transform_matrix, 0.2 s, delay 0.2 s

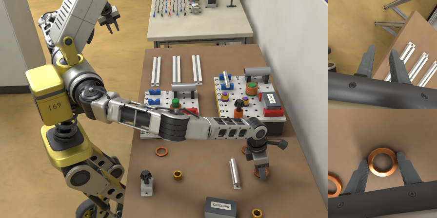R 512 -558 16, 18 -10 -98, -50 -87 0, 50. L 378 456 224, 28 20 -94, 95 -16 25, 26. Base. Camera -155 -1159 976, 35 71 -61, 88 -48 -6
right matrix: 0.849 -0.497 0.181 0.512 -0.486 -0.868 -0.105 -0.558 0.209 0.001 -0.978 0.016; gripper: 0.050
left matrix: 0.105 0.954 0.281 0.378 0.966 -0.164 0.198 0.456 0.236 0.251 -0.939 0.224; gripper: 0.026
base: 0.000 0.000 0.000

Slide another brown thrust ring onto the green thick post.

right matrix: 0.849 -0.497 0.181 0.510 -0.486 -0.868 -0.105 -0.543 0.209 0.001 -0.978 0.053; gripper: 0.041
left matrix: 0.104 0.954 0.281 0.378 0.966 -0.164 0.199 0.456 0.236 0.251 -0.939 0.224
